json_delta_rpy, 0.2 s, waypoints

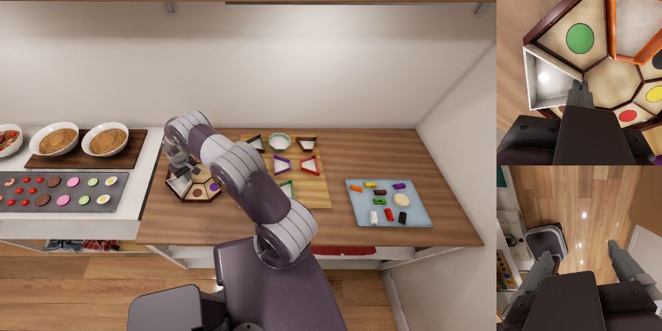R 379 -444 253, 0 0 -100, 0 -100 0, 94. L -208 594 42, 0 1 -100, 84 54 0, 2. Base. Head 78 56. Camera -46 71 844, 12 55 -83, 98 -21 0

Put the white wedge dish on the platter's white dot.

{"right": {"position": {"x": 0.0, "y": -0.3, "z": -0.2}}, "left": {"position": {"x": 0.4, "y": -0.6, "z": -6.9}, "rotation": {"roll": -0.1, "pitch": 0.4, "yaw": 0.5}, "grip": 0.00}, "base": {"forward": 0.0, "left": 0.1, "turn_left": 0.0}, "head": {"pan": -0.1, "tilt": 0.0}}
